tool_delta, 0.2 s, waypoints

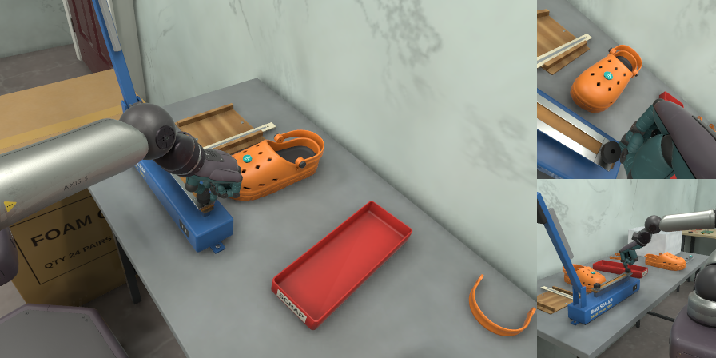R -51 559 515, 0 100 0, 80 0 60, 0, tips 21 44 80, 17 48 125, 6 44 74, -10 40 66, -22 38 60. Camera 1468, 7 70 71, 100 -9 0

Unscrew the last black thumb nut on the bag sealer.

R512514500500500500500t500501500i499505501m500500500r500500501l500500500
